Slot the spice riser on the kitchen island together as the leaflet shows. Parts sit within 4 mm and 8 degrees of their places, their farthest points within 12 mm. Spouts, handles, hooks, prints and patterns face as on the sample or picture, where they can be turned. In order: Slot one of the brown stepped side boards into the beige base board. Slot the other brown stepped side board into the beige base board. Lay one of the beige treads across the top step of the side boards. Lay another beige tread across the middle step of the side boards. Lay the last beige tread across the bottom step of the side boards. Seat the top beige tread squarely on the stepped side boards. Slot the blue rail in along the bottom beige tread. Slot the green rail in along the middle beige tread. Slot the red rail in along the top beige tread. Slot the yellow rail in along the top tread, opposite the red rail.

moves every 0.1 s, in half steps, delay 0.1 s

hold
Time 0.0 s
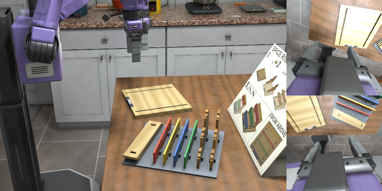C524 R491601558500600500517500401094e423533606 L500619648500600500517500402094e446563713

Re495496489
Re485488476
Re480484465
hold
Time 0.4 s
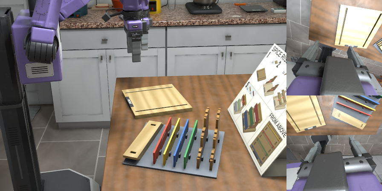C524 R491601558500600500517500401094e422532603 L500619649500600500517500402094e446563713

hold
hold
hold
B498500502
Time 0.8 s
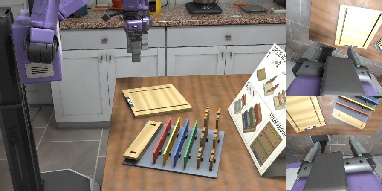C524 R491601558500600500517500401094e421531601 L500619648500600500517500402094e446563713

B489500511
B475499526
R492496502 L492496502 B461499541
R488492503 B450498551
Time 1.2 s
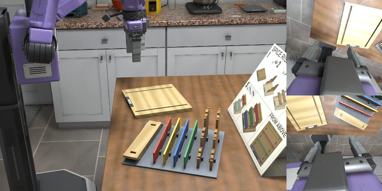C524 R489602564499600500524500403094e414531602 L491620655499600500524500403094e432563716

R491494504 B442497559
B438496563
L500500500 B440497561
B445497555
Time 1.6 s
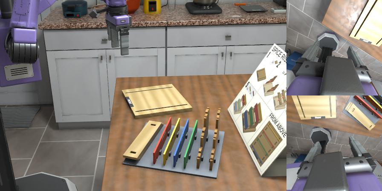C524 R475601579500600500541500409094e396531603 L461619669500600500541500409094e393563718

B454498547
R504502499 L504502499 B465499535
B479499520
R508504499 L508504499 B492500506
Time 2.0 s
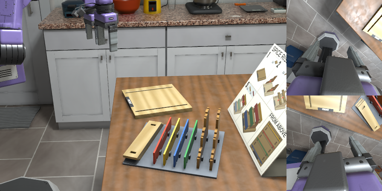C524 R465601587501600500551500414094e385531602 L441619674500600500551500414094e369563716

R508504499 L508504499 B500500492
B502500481
B501500471
R495498495 L497496496 B500500461
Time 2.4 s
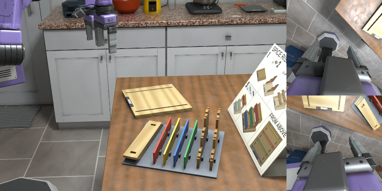C524 R465601581500600500547500412094e384531600 L445620669500600500547500412094e374563714

L497496494 B499500451
B500500443
R501500498 B500500436
B500500430
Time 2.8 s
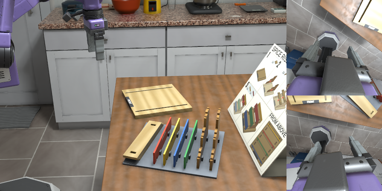C524 R455601559500600500532500405094e379531591 L450619649500600500532500405094e388563705

R499500498 B500500425
B500500421
L499500498 B500500419
B500500419
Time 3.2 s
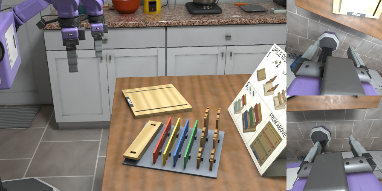C524 R434601528500600500506500400094e370531580 L453619617500600500506500400094e405563689

B500500420
B500500422
B500500426
B500500431
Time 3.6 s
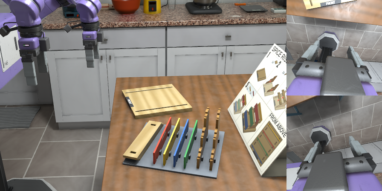C524 R412601509500600500486500401094e359531572 L449620592500600500486500401094e418564670

B500500438
B500500445
B500500454
R500498503 L500498503 B500500464
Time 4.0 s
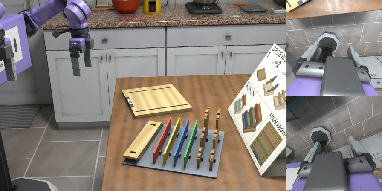C524 R392601497500600500469500405094e350531568 L442619573500600500470500405094e424564655

B500500474
R502500504 B500500484
R505500503 L502500504 B501500495
R503500502 B504500508
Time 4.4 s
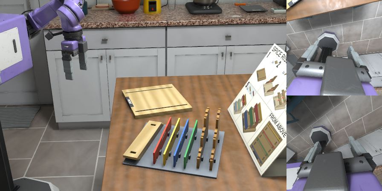C524 R385601494500600500464500407094e347531567 L439619567500600500464500407094e426563650

B510500521
R503500502 L503502502 B517500534
B524501545
R509502501 L506502502 B529501556
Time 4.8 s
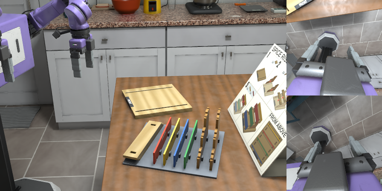C524 R402601497500600500473500404094e358531567 L449619575500600500473500404094e430563657

L505502504 B534502564
B537502570
R502498504 B540502575
B541503578
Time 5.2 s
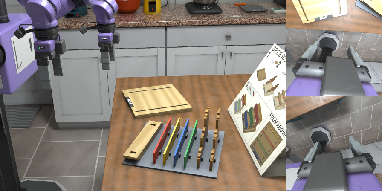C524 R442601511500600500492500400094e384531570 L472619596500600500493500400094e436563672

B542503580
B541503578
L499498503 B539503574
B537503569
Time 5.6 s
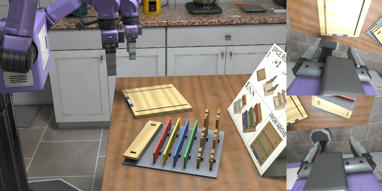C524 R483601536500600500516500401094e412531579 L492620626500600500516500401094e439563691

B533502561
B528502551
R497500497 B522501542
L496498495 B516501530
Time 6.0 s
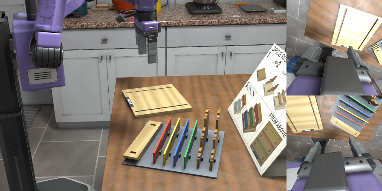C524 R507601558500600500532500405094e430531590 L502620649500600500532500405094e439563704

B510501518
R496498495
R496498495
hold
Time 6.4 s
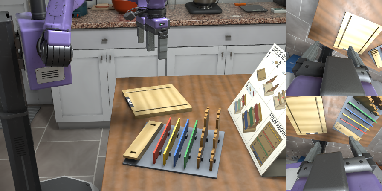C524 R511601562500600500534500406094e434531592 L503619653500600500535500406094e439563707

hold
hold
hold
hold
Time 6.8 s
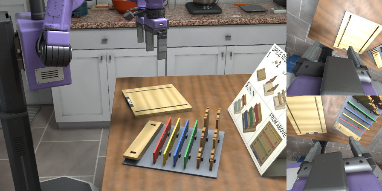C524 R511601562500600500534500406094e433531592 L503619653500600500535500406094e439563707

L499500498
hold
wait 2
B500500500
R501504502499496502500
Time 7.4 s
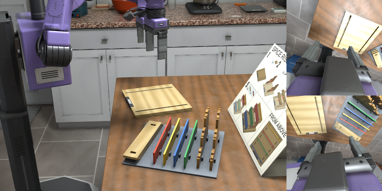C524 R511601562500600500534500406094e433531592 L503619652500600500535500406094e439563706

R502512506499490509500e511500488
R504522511498480515500e524498476
R506532519498470521500e535498464
R510538524499460525500e547500454
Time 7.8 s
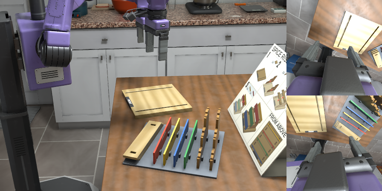C524 R511604564494600499542502409094e437531588 L503619653500600500535500406094e439563707

R513544529499450530500e558506443
R520544532501442529500e566512430
R528542531502436529500e572520421
R537536531505434524500e576530412
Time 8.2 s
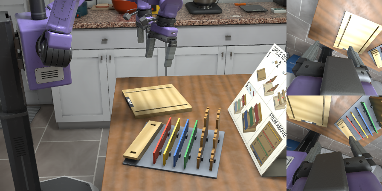C524 R514612569476597493568511428094e449533577 L503619653500600500535500406094e439563707

R547528525509434516500e576540406
R560518519513436509500e572552399
R571508506515440500500e567562396
R578498489516448491500e558572395
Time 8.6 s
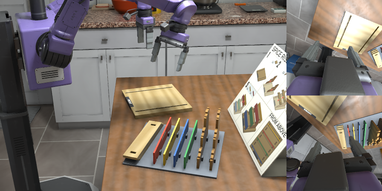C524 R523616573471595487590523462094e463542559 L503619653500600500535500406094e439563707

R586490465516460485500e547580394
R586484438517474480500e535586397
R583484410516486476500e524588401
R573486384514496477500e511588407
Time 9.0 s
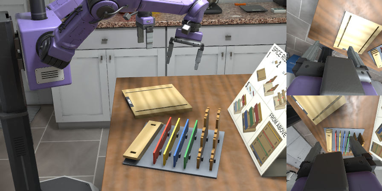C524 R539614566482598491598517487094e470557540 L503620653500600500535500406094e439564707

R558492361510506478500e501586414
R539500348507514481500e491580423
R522508345504518484500e483574432
R507512353503520489500e481564443
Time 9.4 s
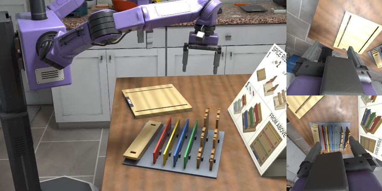C524 R549614537496600499598504483094e469572526 L503620652500600500535500406094e439564707

R496516370501520491500e482554453
R488516393501518496500e481542466
R487514422499514498500e489528478
R491508457
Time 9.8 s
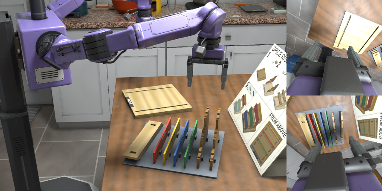C524 R548616517499600501596501472094e466581518 L503620652500600500535500406094e439563707

R497504482
hold
hold
hold
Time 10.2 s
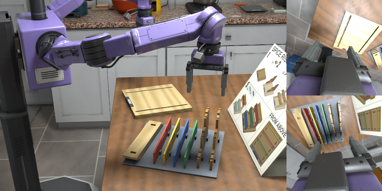C524 R547617513500600500595501470094e466581518 L503619652500600500535500406094e439563706

hold
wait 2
R499498502
hold
hold
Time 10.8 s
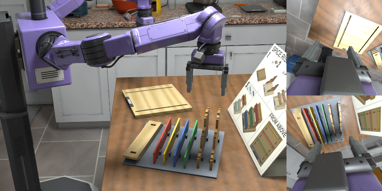C524 R547617514500600500595500470094e466581518 L503619652500600500535500406094e439563706

R500502500499500498460 L501500502
R500520500499500498460 L503498516500496500500
R500544500500502500460 L509494537500492500500
R500572500500502500469 L515488571500484500500
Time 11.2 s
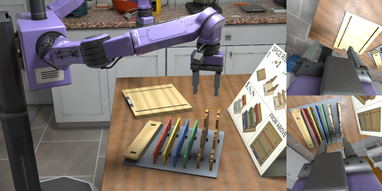C524 R547621513500600500595500470034e465583517 L503619655500600500537500407094e438563708

R501586502 L520484600500478500500
R501580502 L520482621500472500500
R499560502 L516482629500472500500
R498532501 L509484631500470500500
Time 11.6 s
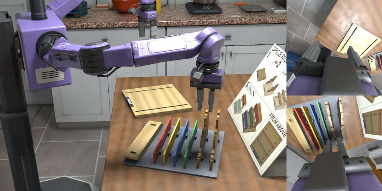C524 R547635514500600500595500469023e464587514 L507616675500600500551500414094e434563717

L502488631500472500500
L496494631500470500500
L492498630502472499500
L487500627502472499500
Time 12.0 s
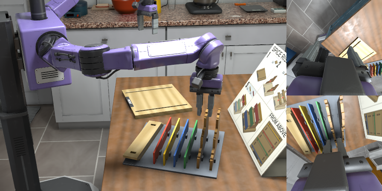C524 R547636514500600500595500470023e463588514 L507615699500600499566499425094e428563727

R500500500 L482500620501474502500
L483500595501478502500
L486500565501484502500
L492498534502492499500
